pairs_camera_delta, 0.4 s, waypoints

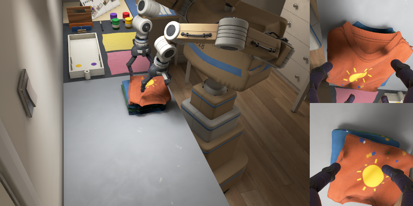R -69 -150 1241, -7 78 62, 92 -20 35, 73, tips 0 -45 146, 0 44 146. L 1 -75 1159, -16 57 81, -89 27 -36, 104, tips 0 61 146, 0 -60 147. Base. Camera 1584, 4 -76 -65

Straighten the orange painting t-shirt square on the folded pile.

R: position x=+14 y=-5 z=+17 rotation rx=+1.0 ry=+9.3 rz=+5.0 grip=+1 thumb thumb_x=+0 thumb_y=+0 thumb_z=+0 index index_x=+0 index_y=+0 index_z=+0 | L: position x=-13 y=+9 z=-2 rotation rx=+0.1 ry=+6.3 rz=+5.3 grip=+1 thumb thumb_x=+0 thumb_y=+0 thumb_z=+0 index index_x=+0 index_y=+0 index_z=+0
